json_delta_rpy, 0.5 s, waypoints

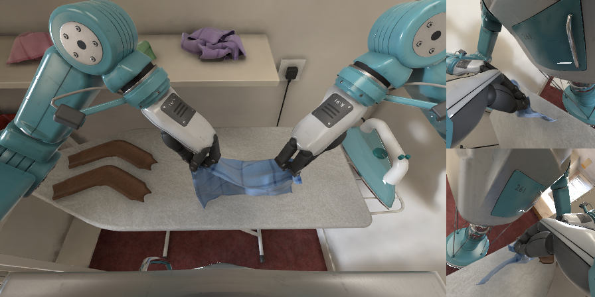R 293 -139 1150, 0 0 -100, -48 88 0, 0, tips 15 53 122, 21 60 124, 3 61 125. L 295 50 1151, 0 0 -100, 37 93 0, 0, tips 12 -43 124, 21 -46 124, 5 -52 125. Base. Head 0 54. Camera 110 0 1457, 58 0 -81, 0 -100 0

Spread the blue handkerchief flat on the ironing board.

{"right": {"position": {"x": -58.3, "y": -1.3, "z": -28.4}, "rotation": {"roll": 0.3, "pitch": -0.1, "yaw": -5.1}, "thumb": {"thumb_x": 3.7, "thumb_y": 22.3, "thumb_z": -12.2}, "index": {"index_x": -0.8, "index_y": -15.0, "index_z": -6.5}, "middle": {"middle_x": 1.1, "middle_y": -9.0, "middle_z": -3.6}}, "left": {"position": {"x": -57.8, "y": 1.4, "z": -31.0}, "rotation": {"roll": 0.0, "pitch": 0.0, "yaw": 1.1}, "thumb": {"thumb_x": 7.1, "thumb_y": -31.9, "thumb_z": -16.1}, "index": {"index_x": -2.7, "index_y": 18.0, "index_z": -8.9}, "middle": {"middle_x": 0.5, "middle_y": 10.3, "middle_z": -4.9}}, "base": {"forward": -0.1, "left": 0.7, "turn_left": 0.0}}
